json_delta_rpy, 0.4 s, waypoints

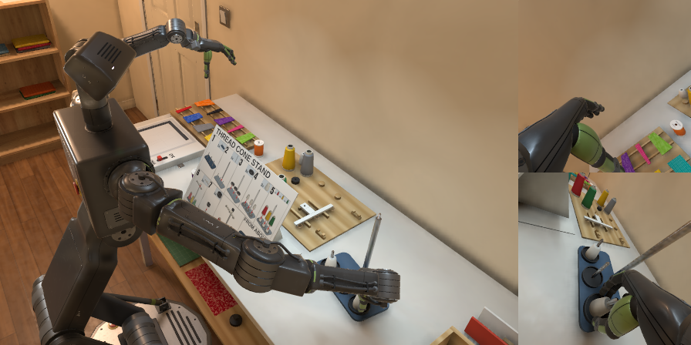R 491 -537 43, 0 0 -100, 64 77 0, 39, tips 15 20 125, 23 74 125, 6 73 125, -10 42 62, -22 40 56. L 543 370 330, 26 0 -96, -96 1 -26, 96, tips 15 12 123, 21 -106 124, 4 -106 125, -13 -107 122, -28 -104 102. Base. Camera -125 -985 1008, 42 67 -61, 86 -52 2

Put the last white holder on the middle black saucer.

{"right": {"position": {"x": 0.3, "y": -0.1, "z": 2.6}, "grip": 0.41, "thumb": {"thumb_x": -1.0, "thumb_y": -0.1, "thumb_z": 0.0}, "index": {"index_x": 0.1, "index_y": -0.6, "index_z": 0.5}, "middle": {"middle_x": -0.1, "middle_y": 0.5, "middle_z": 0.0}, "ring": {"ring_x": 0.0, "ring_y": -0.3, "ring_z": 3.2}, "little": {"little_x": 0.8, "little_y": 0.0, "little_z": 2.7}}, "left": {"position": {"x": -0.1, "y": 0.3, "z": 0.0}, "rotation": {"roll": -0.1, "pitch": 0.2, "yaw": 0.0}}, "base": {"forward": 0.1, "left": 0.2, "turn_left": 0.0}}
